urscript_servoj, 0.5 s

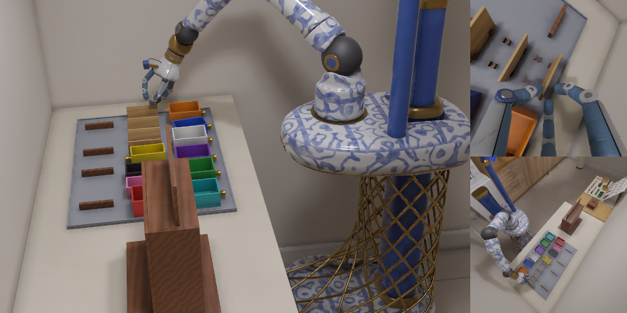R joints 45 50 8 87 35 24 17, 590 -338 877, 50 1 -87, 3 -100 1, 23, tips 0 -19 146, 17 10 147, -17 10 146. Torso joints 558. Base. Camera 543 1784 1871, -9 -86 -50, -99 12 -3
servoj([0.7923, 0.8768, 0.1400, 1.5207, 0.6092, 0.4203, 0.3004])
rq_move(213)
set_thumb([0.000, -0.019, 0.146])
set_index([0.017, 0.010, 0.147])
set_middle([-0.017, 0.010, 0.146])
set_torso([0.558])
set_base([0.000, 0.000, 0.0000])

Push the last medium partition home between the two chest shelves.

servoj([0.8070, 0.9168, 0.1643, 1.5223, 0.6189, 0.3794, 0.2701])
rq_move(231)
set_thumb([0.000, -0.015, 0.146])
set_index([0.012, 0.007, 0.146])
set_middle([-0.013, 0.008, 0.146])
set_base([0.000, 0.000, -0.0003])
